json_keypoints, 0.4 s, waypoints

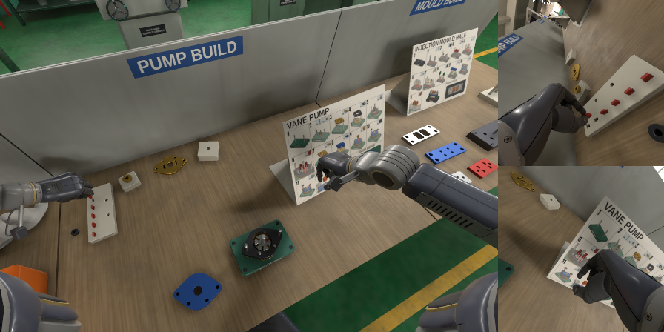R 462 -221 152, 0 0 -100, 92 39 0, 5, tips 15 32 124, 16 62 126, 6 43 74, -10 41 66, -21 39 60. L 474 537 58, 38 7 -92, -45 89 -12, 0, tips 14 -39 124, 17 -55 126, 7 -44 67, -10 -42 60, -22 -40 54. Base. Head 0 53. Camera 108 1 705, 60 0 -80, 0 -100 0
{"right": {"points": [462.3, -220.9, 271.9, 450.3, -225.8, 151.9, 473.6, -216.0, 151.9], "thumb": [14.9, 32.4, 124.4], "index": [15.9, 61.9, 125.8], "middle": [6.1, 43.4, 74.2], "ring": [-9.6, 40.5, 66.1], "little": [-21.1, 39.5, 59.5]}, "left": {"points": [427.9, 528.7, 168.8, 469.2, 546.0, 57.0, 478.1, 528.2, 59.3], "thumb": [14.4, -38.9, 124.4], "index": [16.7, -55.3, 125.7], "middle": [6.7, -44.3, 66.9], "ring": [-9.7, -42.0, 59.9], "little": [-21.6, -40.3, 54.3]}, "base": [0.0, 0.0, 0.000], "head": [-0.001, 0.926]}

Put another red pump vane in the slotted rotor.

{"right": {"points": [461.9, -220.9, 272.0, 450.1, -225.8, 152.0, 473.3, -216.1, 152.0], "thumb": [14.8, 32.3, 124.4], "index": [15.5, 62.3, 125.7], "middle": [5.8, 43.5, 73.7], "ring": [-9.6, 40.7, 66.1], "little": [-20.5, 38.7, 58.9]}, "left": {"points": [387.4, 400.5, 203.1, 430.3, 413.6, 91.3, 437.1, 394.9, 93.5], "thumb": [15.7, -43.2, 123.3], "index": [17.2, -51.1, 124.5], "middle": [6.2, -44.1, 66.5], "little": [-21.4, -40.3, 54.4]}, "base": [0.0, 0.0, -0.001]}
